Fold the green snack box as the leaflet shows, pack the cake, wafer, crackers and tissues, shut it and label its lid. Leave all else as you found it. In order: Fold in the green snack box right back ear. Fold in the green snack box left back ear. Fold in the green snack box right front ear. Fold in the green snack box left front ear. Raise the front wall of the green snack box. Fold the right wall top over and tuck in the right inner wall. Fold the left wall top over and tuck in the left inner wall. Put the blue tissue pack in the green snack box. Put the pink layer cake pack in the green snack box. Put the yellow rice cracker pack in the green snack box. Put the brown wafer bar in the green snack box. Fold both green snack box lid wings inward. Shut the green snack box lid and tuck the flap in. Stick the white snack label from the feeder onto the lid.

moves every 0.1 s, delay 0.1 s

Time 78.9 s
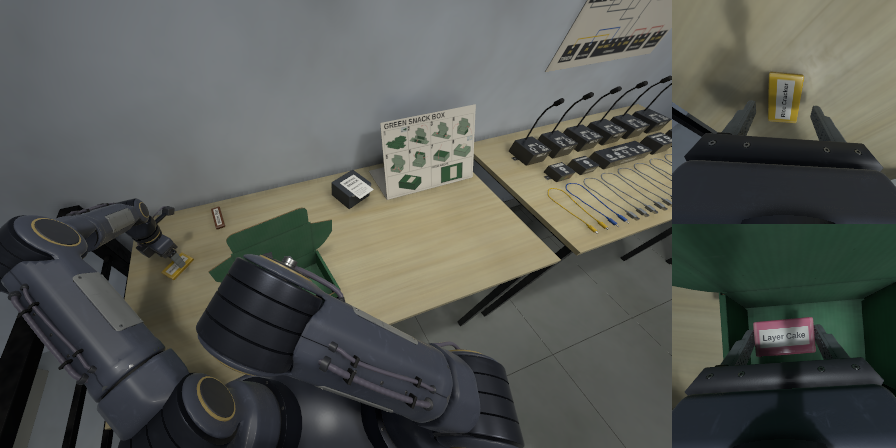C553 R455691328476587544588500548084e479570269 L365696356500600500589500454070e387589298 E495552

R501518499e487519498 L501520498
R501511499 L501512499
L501505500
R501500499
hold
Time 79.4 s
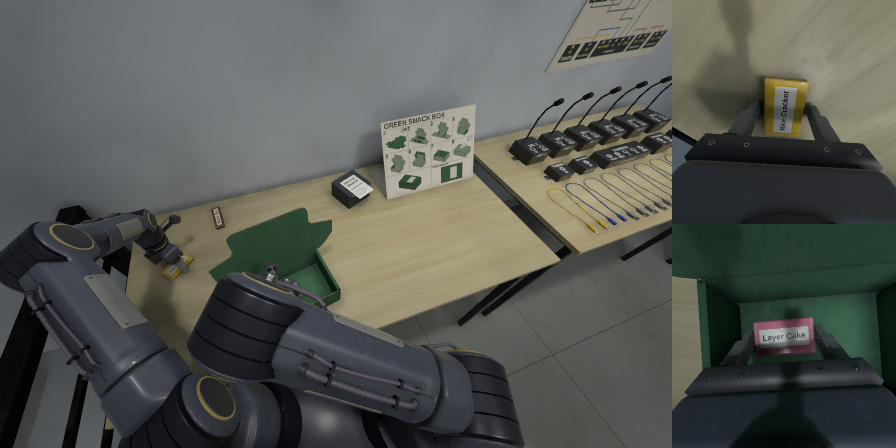C553 R455697328476587544588500548084e475576268 L364702356500600500589500454070e387594299 E495552

R501499499500500500513 L501498499500500500477
hold
hold
L501499499
hold
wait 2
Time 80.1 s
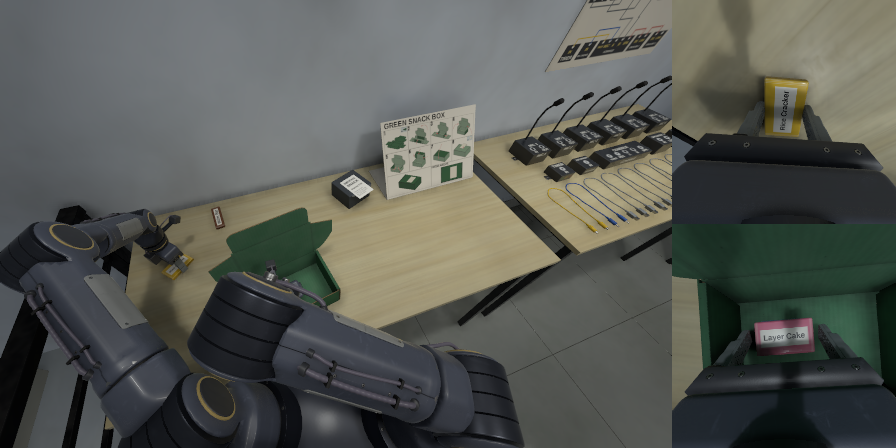C553 R455697328476587544588500548097e475576268 L364702356500600500589500454054e386593299 E495552

L501499499501500500492
hold
hold
L501498499
L501492499
L501484499
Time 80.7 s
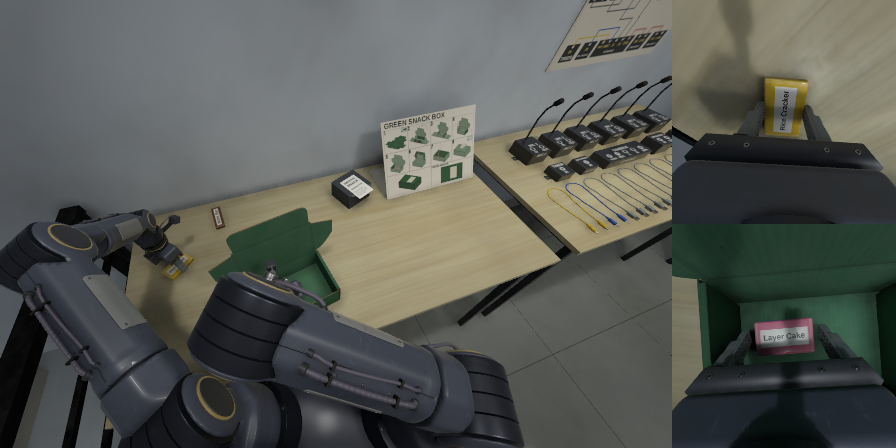C553 R455697328476587544588500548097e475576268 L365701356500600500589500454054e386592299 E495552

L501471500
L501461500
L501456499
L501460499
L501475499
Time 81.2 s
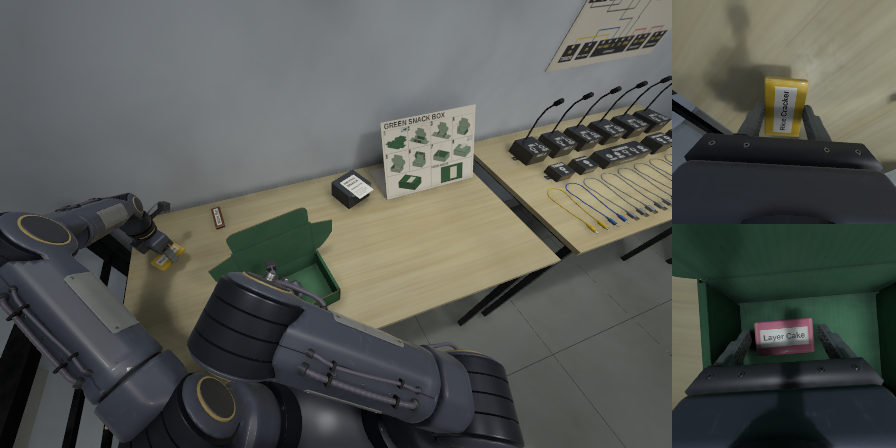C553 R455697328476587544588500548097e475576268 L364682356500600501589500454054e389580294 E495552

hold
hold
hold
R502487497 L506492491500498500500
R503474495 L512484481500496500500
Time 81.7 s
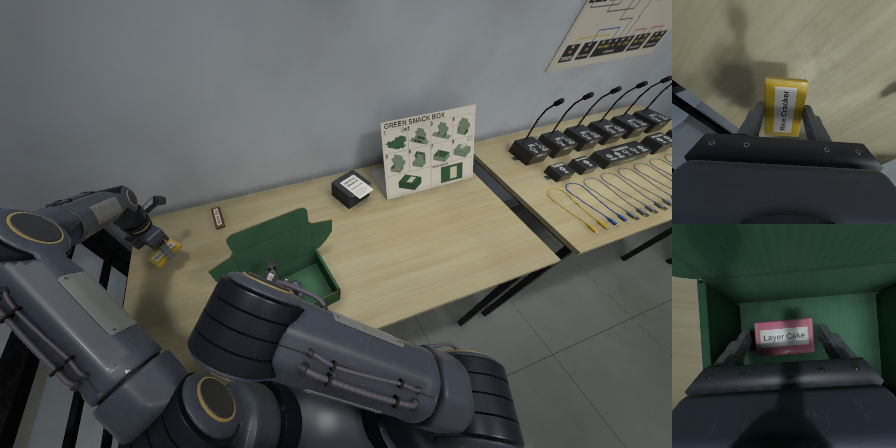C553 R455695328476587544588500548097e477574268 L365680354500600500589500455054e390578292 E495552

R506461494 L517475470500494501500
R510456495 L521470463499492500500e509464470
R524466503496501498500 L522469461500492500500
R539478512492500496500 L522469461500492500500
R548486519491500495500 L524468461499491499500
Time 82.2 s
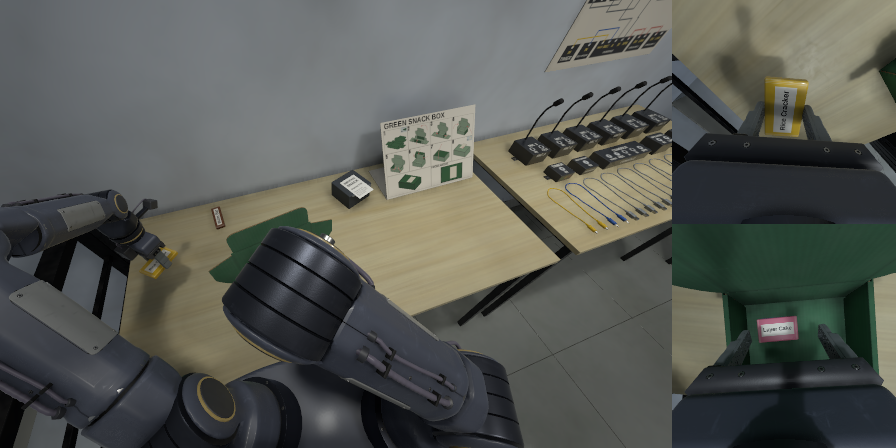C553 R465677329479590539588500548097e496554276 L376665336499600501595501467054e396558277 E495552

R551490520491500495500 L525468461499491499500
R550491520490500495500 L527469462500491500500
R549491519490500495500 L532470466500491500500
R551491520491501495500 L539473473499490499500
R550491520491501495500 L544477480499490499500
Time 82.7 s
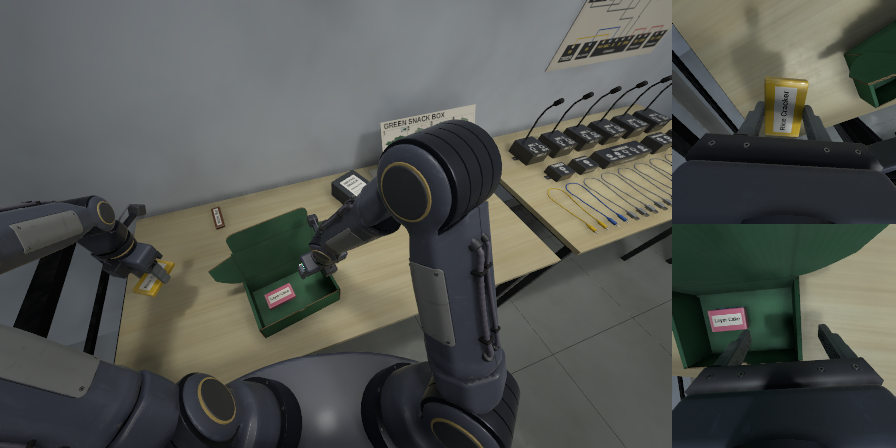C553 R489672339487596524588500548097e523548296 L389650319499600501598501483054e406545260 E495552

R549491520490500495500 L549481488499490500500
R549491519491500495500 L553485496500490500500
R550491519491500495500 L554488502500491499500
R547491518491500495500 L553490505500492499500
R538493515493501496500 L554492506500492499500
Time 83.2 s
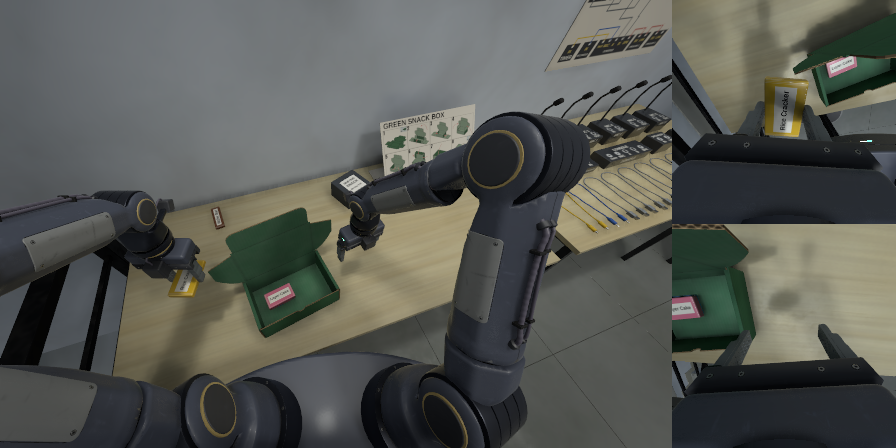C553 R519667351497600505588501548097e552551305 L419641316499600500600501503054e415540250 E495552

R526495510495500497500 L554493506500492499500
R513497505 L553495507500491499500
R504499501 L553499508500491500500
L552507510500490500500
L548516512500490499500
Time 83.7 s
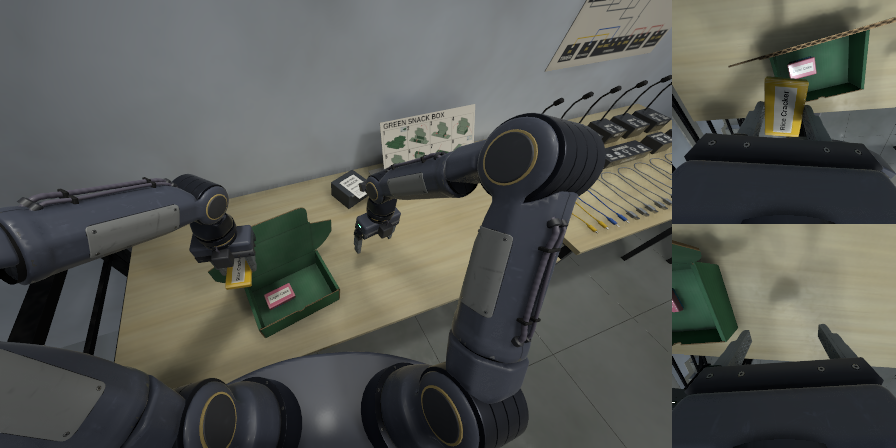C553 R526665354499600500588501548097e555552306 L445640319499600500598501518054e415540258 E495552

L544526514500490499500
L538533515501490499500e512515552
L532540515501491499500
L527544516501491499500
L524544516501491500500
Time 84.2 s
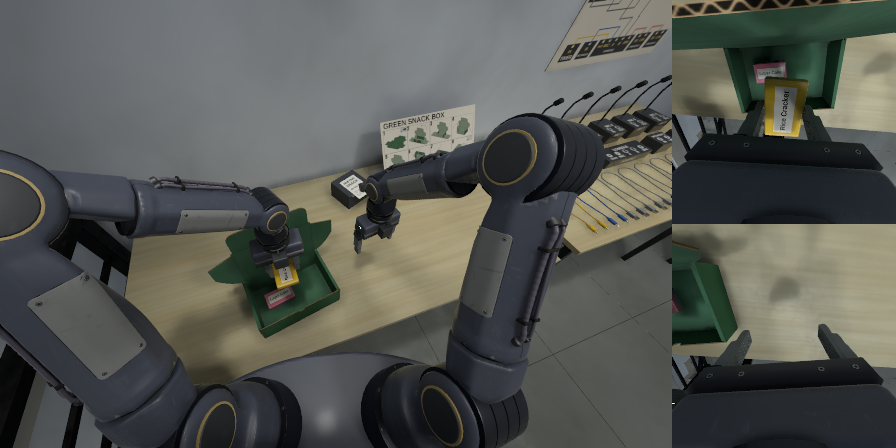C553 R526666354500600500588500548097e555552306 L468660328500600499593500537054e424549289 E495552

L523543516501492500500
L519536513501493500500
L514526509501495500500
L507514505500497499500
hold
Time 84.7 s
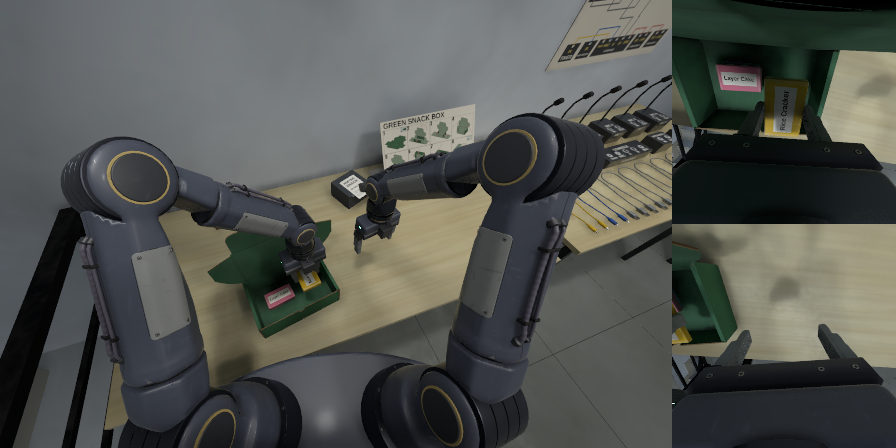C553 R525666354500600500588500548097e555552306 L477677334500600500588501547054e435558304 E495552

R500499499
L500499499
hold
hold
L499500499
R499500499
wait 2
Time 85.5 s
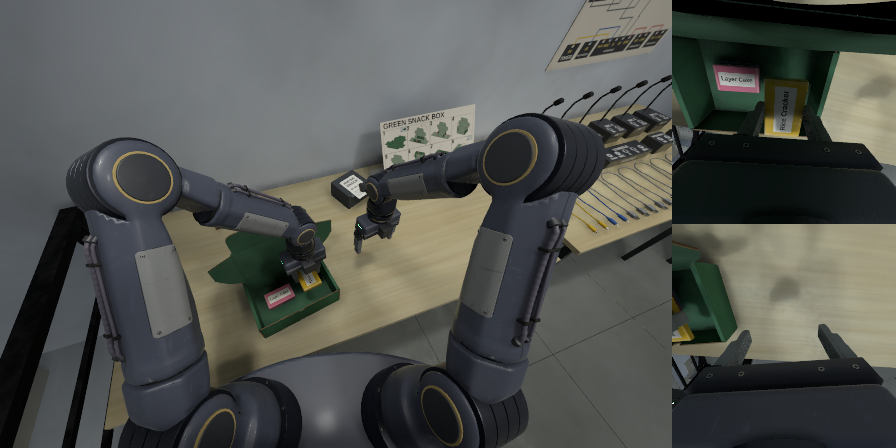C553 R525666354500600500588500548097e555552306 L477677335500600500588500547054e435559305 E495552

hold
L498512501
L496526504
L496534505e507522520
L497536504501500500500e509524520
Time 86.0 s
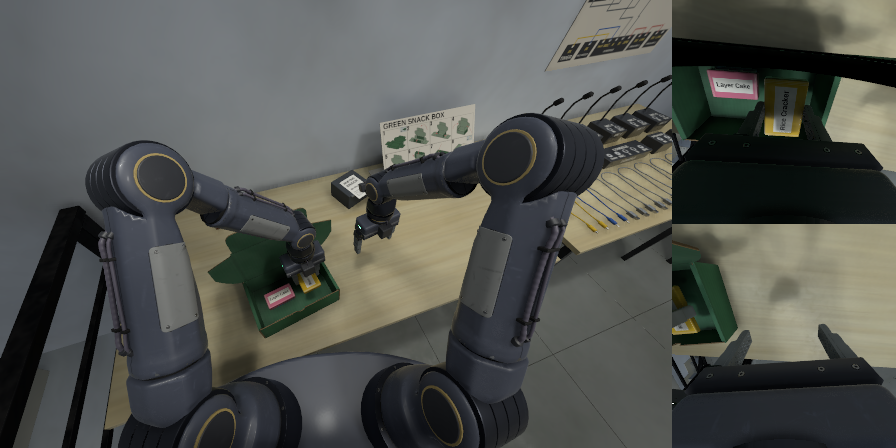C553 R525666354500600500588500548097e555552306 L476687336500600499588500547054e437565311 E495552

L498534502e511521517
L499530500e511520515
L499521499
L500512499500500500516
L500506499
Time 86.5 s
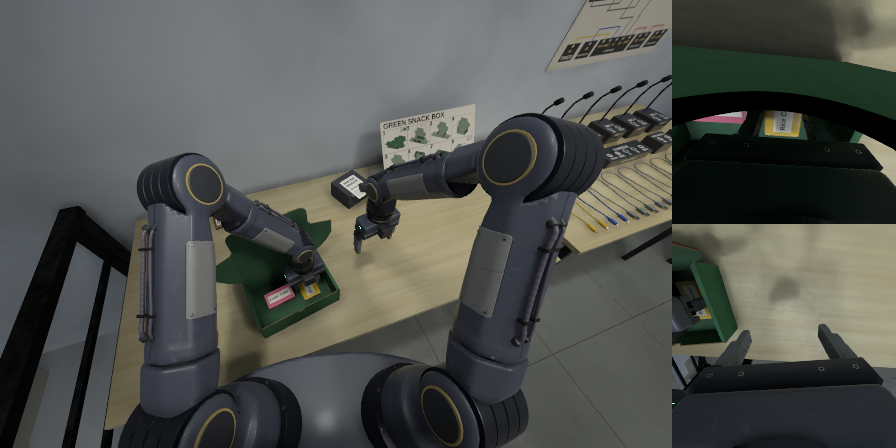C553 R525666354500600500588500548097e555552306 L475701337500600500588500547054e442574317 E495552

hold
hold
L500499499
hold
hold
hold
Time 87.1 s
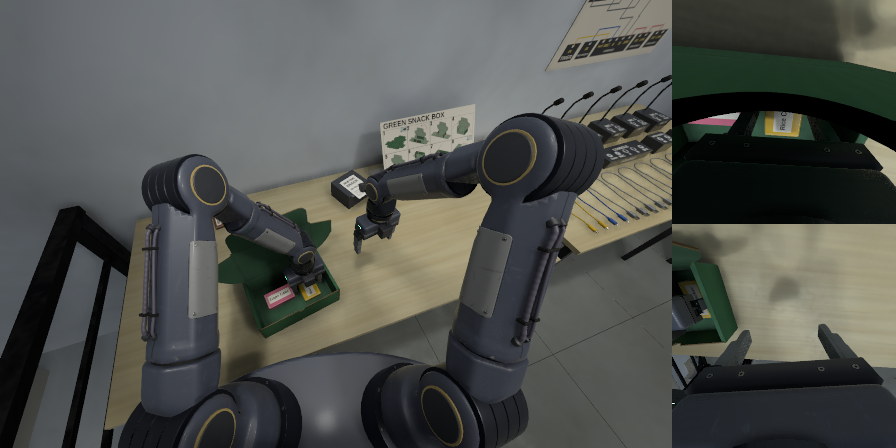C553 R525666354500600500588500548097e555552306 L475702337500600500588500547070e442574317 E495552

L501487497
L502472495
L503460493
L501454492500500500495
L492452488501500501500
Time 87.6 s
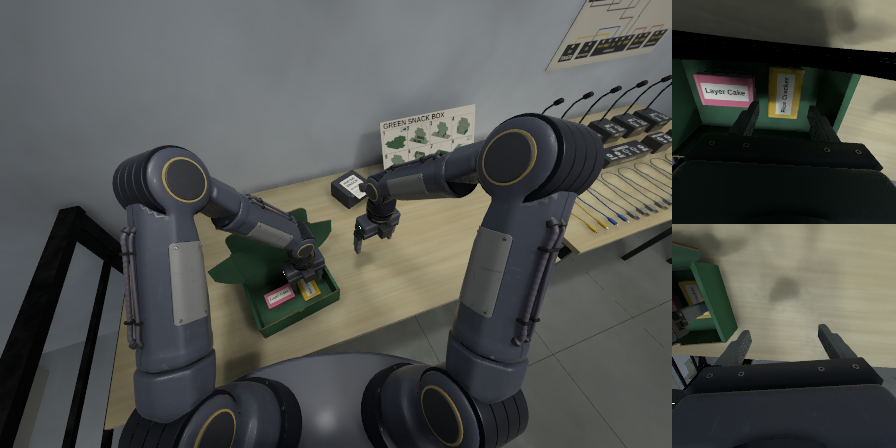C553 R525666354499600500588500548097e555552306 L476685335500600500588500547070e437563309 E495552

L480456483502500502500e476470465
L470462480503501502500
L463467478503501502500
L460469476503500502500
R500499499 L459469476503500502500
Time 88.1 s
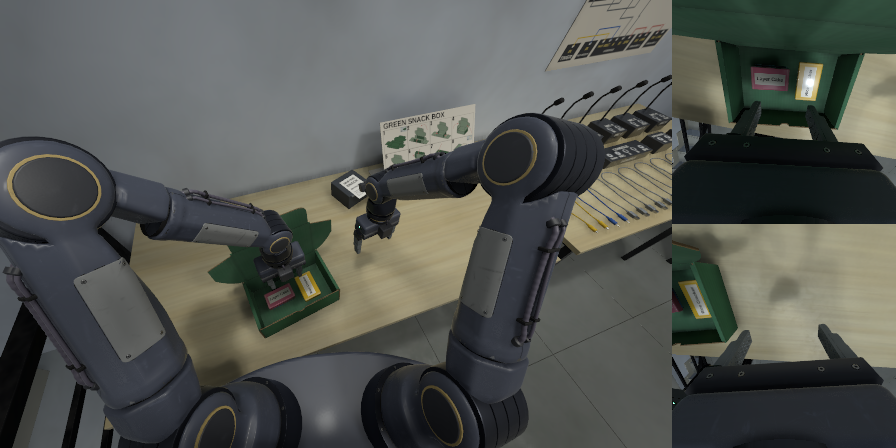C553 R525666354500600500588500548097e555552306 L460665324497600506588500547065e424547285 E495552

L461469477503500502500
L460469477504500502500
L458470479504500502500
L456472483503500503500
L453477493504501503500
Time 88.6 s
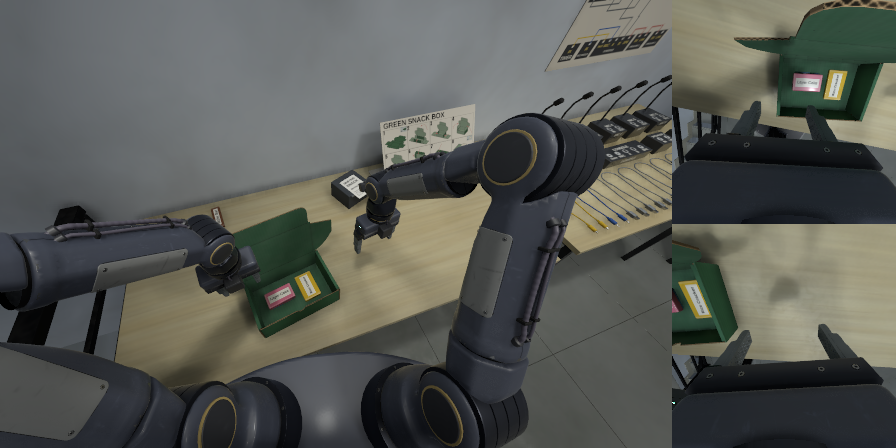C553 R525665354500600500588500548097e555552306 L437648313494599513589500546065e416539251 E495552

L450484505504501503500
L450492517504500503500
L453499527504500503500
L457505533504500503500
L459509537504500502500
